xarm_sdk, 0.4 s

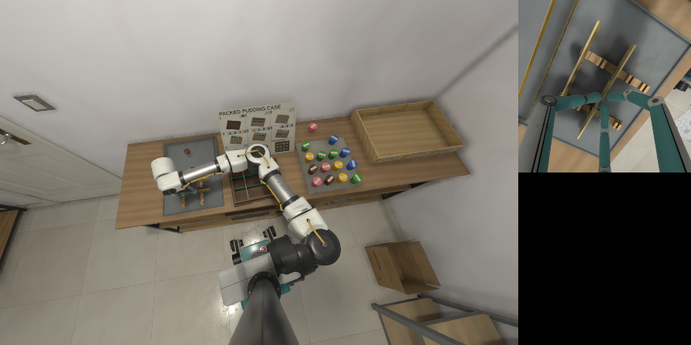R 491 238 56, 0 0 -100, -99 15 0, 12, tips 0 -13 198, 11 6 198, -10 6 198. Base. Camera 101 -20 980, 37 -13 -92, -32 -95 0
arm.set_servo_cartesian([490.6, 237.8, 55.8, 180.0, 0.0, -98.5])
arm.set_gripper_position(59)
arm.move_thumb(0.0, -13.1, 198.4)
arm.move_index(10.6, 5.8, 198.3)
arm.move_middle(-10.4, 6.1, 198.3)
base.move(0.0, 0.0, 0.0)

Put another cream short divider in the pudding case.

arm.set_servo_cartesian([490.6, 237.6, 41.9, 180.0, 0.1, -98.5])
arm.set_gripper_position(77)
arm.move_thumb(0.0, -14.3, 199.8)
arm.move_index(12.2, 7.3, 199.6)
arm.move_middle(-12.9, 7.4, 199.6)
